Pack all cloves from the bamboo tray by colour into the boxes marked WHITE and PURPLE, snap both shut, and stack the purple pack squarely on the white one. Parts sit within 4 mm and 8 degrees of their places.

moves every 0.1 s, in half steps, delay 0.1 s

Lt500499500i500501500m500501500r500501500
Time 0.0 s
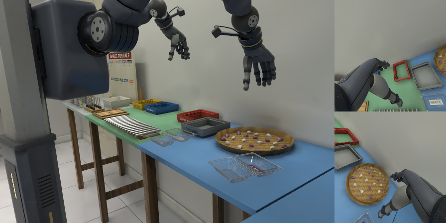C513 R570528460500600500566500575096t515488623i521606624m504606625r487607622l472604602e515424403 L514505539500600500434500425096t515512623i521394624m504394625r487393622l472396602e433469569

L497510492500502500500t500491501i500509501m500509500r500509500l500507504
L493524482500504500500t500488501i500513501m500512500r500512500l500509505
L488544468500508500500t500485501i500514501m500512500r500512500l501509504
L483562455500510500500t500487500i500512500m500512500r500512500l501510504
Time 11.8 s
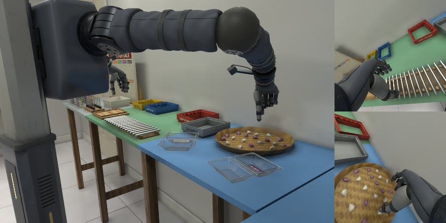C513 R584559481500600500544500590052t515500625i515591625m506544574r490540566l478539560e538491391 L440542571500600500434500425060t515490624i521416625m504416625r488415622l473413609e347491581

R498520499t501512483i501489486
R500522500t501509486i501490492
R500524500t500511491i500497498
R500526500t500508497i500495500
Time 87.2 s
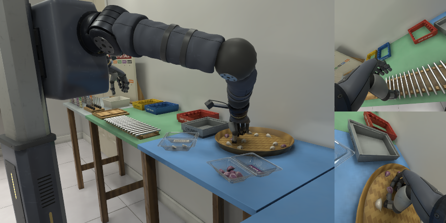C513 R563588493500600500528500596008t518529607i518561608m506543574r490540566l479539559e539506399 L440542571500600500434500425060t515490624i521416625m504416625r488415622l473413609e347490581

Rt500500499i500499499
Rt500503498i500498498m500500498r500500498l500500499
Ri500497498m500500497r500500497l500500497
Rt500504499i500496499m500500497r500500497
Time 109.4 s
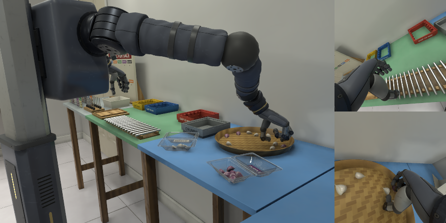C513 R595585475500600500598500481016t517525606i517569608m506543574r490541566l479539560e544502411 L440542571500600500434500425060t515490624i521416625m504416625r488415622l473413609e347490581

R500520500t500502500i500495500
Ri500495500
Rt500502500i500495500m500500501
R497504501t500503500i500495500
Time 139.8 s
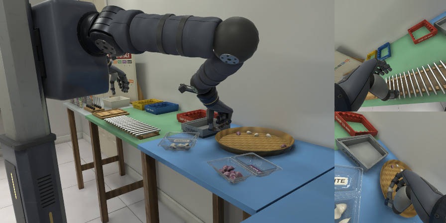C513 R543573482501600500569500572004t518533606i519559608m507544564r491541557l479541552e537495390 L440542571500600500434500425060t515490624i521416625m504416625r488415622l473413609e347490581

R442500492499464502500
R439502489499464502500
R436504487500466500500
R436508487500466500500
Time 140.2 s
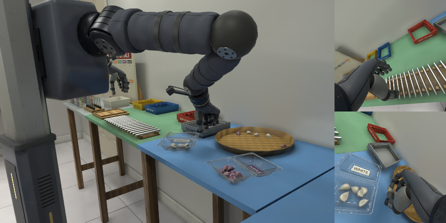C513 R530574480500600500547500588004t518533606i519559608m507545563r490542557l478542551e535493387 L440542571500600500434500425060t515490624i521416625m504416625r488415622l473413609e347490581

R438514488500468500500
R448526490500474500500
R460536491499480502500
R480536496
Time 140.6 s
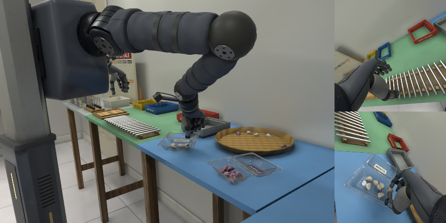C513 R517578478500600500527500596004t518533606i519559608m507545563r490542557l478542551e534493386 L440542571500600500434500425060t515490624i521416625m504416625r488415622l473413609e347490581

R495530498500498500500
R500516500
R500504500
hold
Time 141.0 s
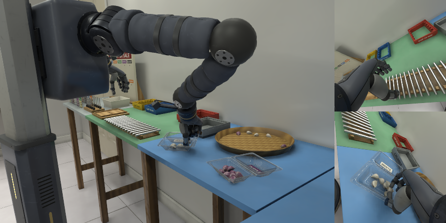C513 R515583477500600500524500597004t518533606i519559608m507545563r490542557l478542551e534496387 L440542571500600500434500425060t515490624i521416625m504416625r488415622l473413609e347490581

R500500500
Rt500502499r500501500
Rt500501500i500498499
R500498500t500499500i500501500r500499500
R500496500t500497501i500502500r500499500
R502492501t500496500i500504500
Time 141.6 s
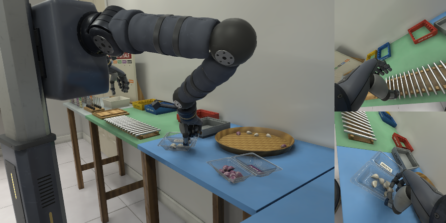C513 R515583477500600500524500597005t518532607i518560608m507545563r490542557l478542551e534496387 L440542571500600500434500425060t515490624i521416625m504416625r488415622l473413609e347490581

R504480502t500495501i500505500m500500501
R512466507500504500500t499493499i498509499m500499505r500500502l501498503
R541462522500514500500m500500506r500499506l501498506
R571466538500526500500m500500506r500499505l500499504
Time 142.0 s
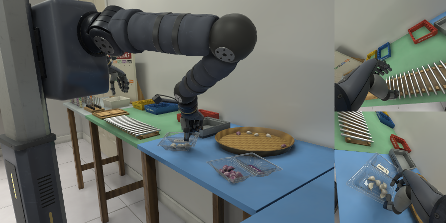C513 R518578479500600500527500596016t517525606i517568608m507544566r490541558l479540553e534494386 L440542571500600500434500425060t515490624i521416625m504416625r488415622l473413609e347490581

R587478547500532500500t500499500m500500505l500500502e518508530
R594490550500534500500m500499504r500500502l500500502e522514540
R597496552500534500500m500499503r500500502e523516543
R597498552500534500500r500500502
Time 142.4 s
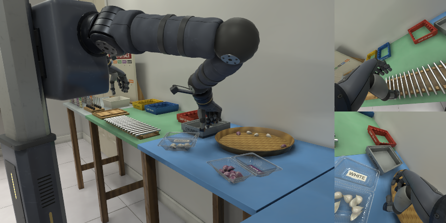C513 R537574489500600500549501587019t517523606i517571607m507544573r490540563l478540557e537496392 L440542571500600500434500425060t515490624i521416625m504416625r488415622l473413609e347490581

R597498552501534498500r500500502l500500502
R596500551501534498500r500500502
R596502551501534498500
R594508550501534498500
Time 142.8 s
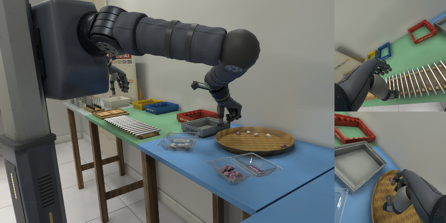C513 R561574502499600500572500569019t517523606i517571607m507543574r490540566l478539559e543502407 L440542571500600500434500425060t515490624i521416625m504416625r488415622l473413609e347490581

R590518548501532498500e514522572
R582528543500530500500
R555540529501520498500
R527550514499510497500
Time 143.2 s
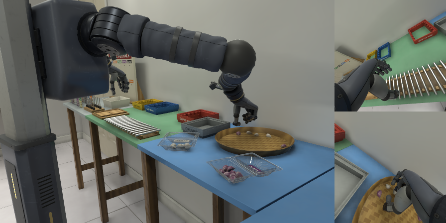C513 R577578510499600500585501553019t517523606i517571607m507543574r490540566l478539559e545506418 L440542571500600500434500425060t515490624i521416625m504416625r488415622l473413609e347490581

R509546504
R501530498
R498514495
R498506495
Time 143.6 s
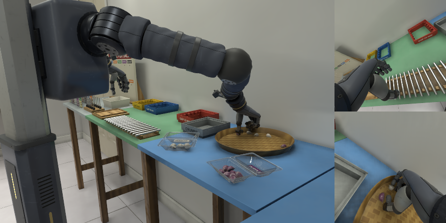C513 R579586511500600500586500551019t517523606i517571607m507543574r490540566l478539559e544511423 L440542571500600500434500425060t515490624i521416625m504416625r488415622l473413609e347490581

R496504489
R494502484
R499486488500498500500
R508474497500496500500
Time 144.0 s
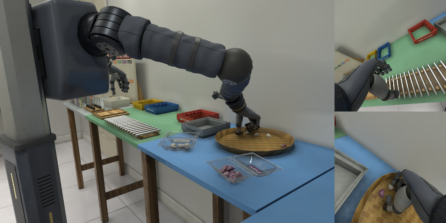C513 R578587509500600500586500551019t517523606i517571607m507543574r490540566l478539559e544511421 L440542571500600500434500425060t515490624i521416625m504416625r488415622l473413609e347490581

R516480498500494500500
R517494496500494500500
R512498499500496500500
R506500501
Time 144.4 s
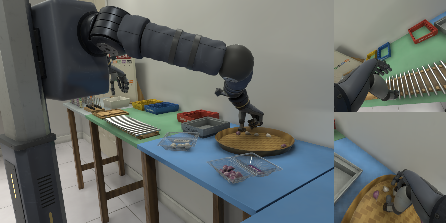C513 R581583508500600500584500555019t517523606i517571607m507543574r490540566l478539559e544509420 L440542571500600500434500425060t515490624i521416625m504416625r488415622l473413609e347490581

hold
hold
hold
R498514504500508500500t500505500i500495500
R498526510500514500500
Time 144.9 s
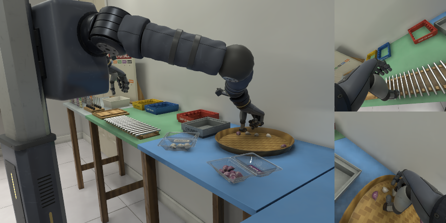C513 R582584508500600500584500554019t517523606i517570607m507543574r490540566l478539559e544509421 L440542571500600500434500425060t515490624i521416625m504416625r488415622l473413609e347490581

R500526509500512500500i501495500
R500520504i501495500
R500510500500502500500t501501500
Rt500502500i500496501
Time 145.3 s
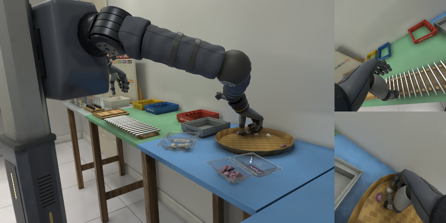C513 R582588510500600500587500548011t517528606i518564607m507543574r490540566l478539559e544512423 L440542571500600500434500425060t515490624i521416625m504416625r488415622l473413609e347490581

Rt500503500i500496501
R499504502500500500500t500504500i500496500
Rt500504500i500495500
Rt500501500i500500501
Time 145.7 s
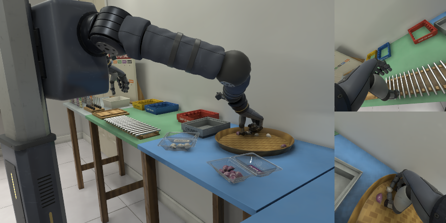C513 R582588510500600500588500548006t517531606i518560607m507543574r490540566l478539559e543512424 L440542571500600500434500425060t515490624i521416625m504416625r488415622l473413609e347490581

Rt500501499i500498499
R496504498t501503498i501496498m500500497r500500497l501500497
R498496499
R498486499t500503499m500500497r500500497
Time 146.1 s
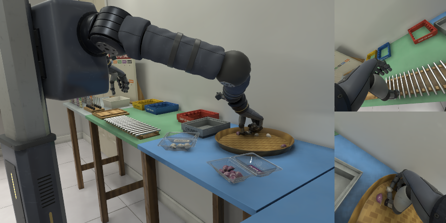C513 R582588510500600500588500548004t518532606i518559607m507543573r490540565l478539559e543512424 L440542571500600500434500425060t515490624i521416625m504416625r488415622l473413609e347490581

R498464499500498500500m500500497r500500497l501500498e506478492
R493448497500496500500t499501500i500497499m500500497l500500498
R475444491500484500500m500500497r500501498
R458450486500472500500m500501498l500501499
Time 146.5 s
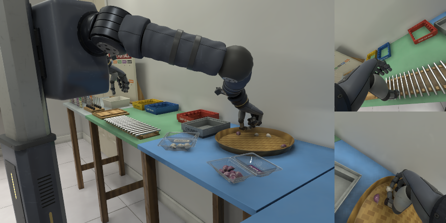C513 R581582510500600500587500549003t518533606i518559608m507543569r490540561l479540555e544508422 L440542571500600500434500425060t515490624i521416625m504416625r488415622l473413609e347490581

R452466481500466500500m500501500
R448480479499464502500
R445492480499464502500i501496498
R446498483500464500500t500502499i501494498m500500499r500501499
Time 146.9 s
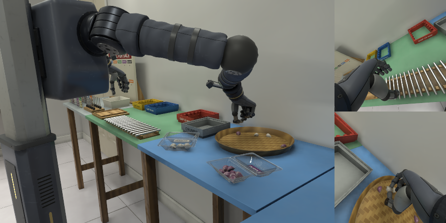C513 R571574506500600500573500568004t518533606i518559608m507544568r490541560l479540554e544503412 L440542571500600500434500425060t515490624i521416625m504416625r488415622l473413609e347490581

R447500481500464500500t500501499i501496498
R445500480499464502500
R445500480499462502500m500500501r500500501
R447500481502462501500
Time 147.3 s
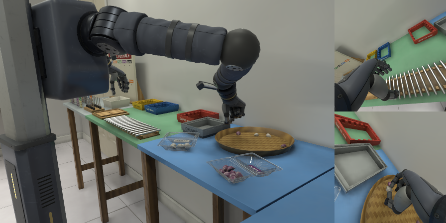C513 R559573502501600500551500586003t518533606i518559608m507544567r490542559l479541554e542500404 L440542571500600500434500425060t515490624i521416625m504416625r488415622l473413609e347490581

R447500481502464501500
R445502480499464502500
R445500480499464502500
R447500481500464500500
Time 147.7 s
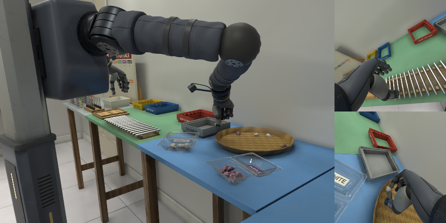C513 R547573498500600500525500597004t518533606i518559608m507544568r490542560l479541554e541497399 L440542571500600500434500425060t515490624i521416625m504416625r488415622l473413609e347490581

R447500481500464500500
R447500481499464502500
R447500481499464502500
R447500481500464500500
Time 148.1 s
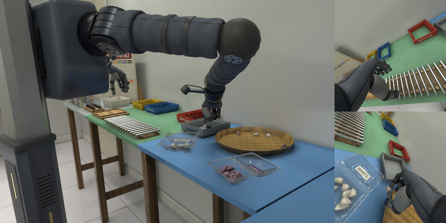C513 R536573494500600500498500600004t518533606i518559608m507544568r490542560l479541554e539495395 L440542571500600500434500425060t515490624i521416625m504416625r488415622l473413609e347490581

R447500481500464500500
R445500480500464500500
R445500480500462500500
R447500481500462500500e503494503
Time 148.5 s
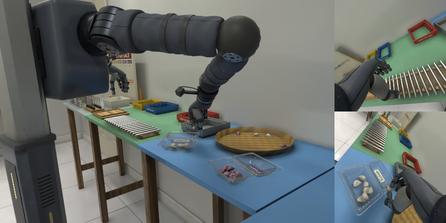C513 R524573489500600500471500596004t518533606i518559608m507544568r490542560l479541554e539495394 L440542571500600500434500425060t515490624i521416625m504416625r488415622l473413609e347490581

R447502481499464502500
R446504483499464502500
R447510481500464500500
R451518483500466500500
